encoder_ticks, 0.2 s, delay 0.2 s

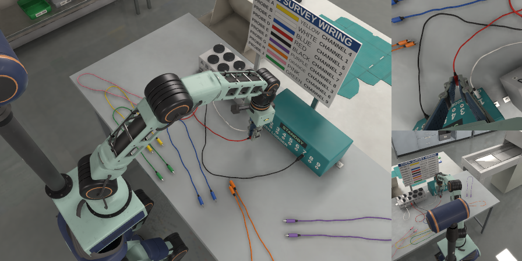R joints 25 36 18 87 -12 60 12, 563 -125 77, -1 0 -100, 28 96 -1, 11. Torso joints 319. Base. Camera -9 -526 1134, 33 43 -84, 78 -63 -2
2336,2454,2250,3036,1909,2727,2184,11,319,0,0,2048

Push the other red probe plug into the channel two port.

2320,2548,2277,2906,1868,2769,2028,0,319,0,0,2048
